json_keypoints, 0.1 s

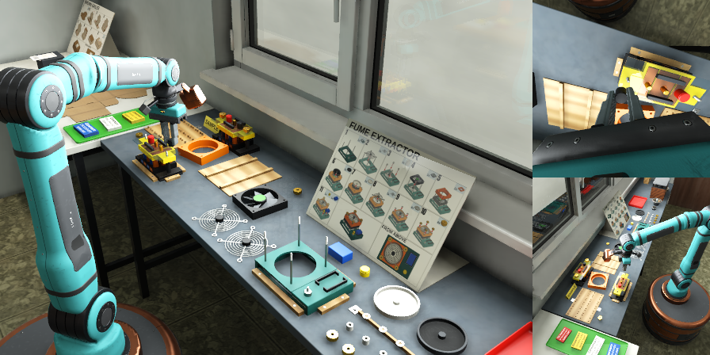R 394 411 131, 1 -1 -100, -71 71 -1, 20. Base. Camera 180 -1197 894, 27 83 -49, 95 -32 -2
{"arm": {"points": [393.0, 411.9, 250.8, 408.4, 396.9, 131.1, 380.2, 425.1, 130.5]}, "base": [0.0, 0.0, 0.000]}

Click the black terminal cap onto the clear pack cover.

{"arm": {"points": [367.3, 453.4, 247.4, 375.0, 446.3, 127.4, 360.8, 460.5, 127.3]}, "base": [-0.1, 0.1, 0.000]}
